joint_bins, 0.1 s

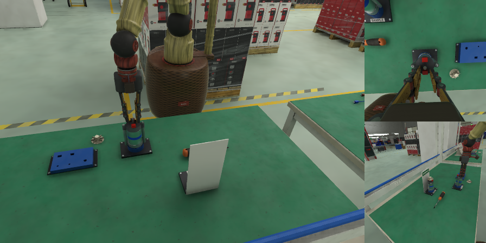R joints 31 13 31 96 0 39 -34, 492 -278 153, 1 0 -100, 5 -100 0, 27. Torso joints 245. Base. Camera 1233 -266 677, -77 20 -60, 22 98 4

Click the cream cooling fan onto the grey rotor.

128 128 128 128 128 128 128 52 128 128 128 128
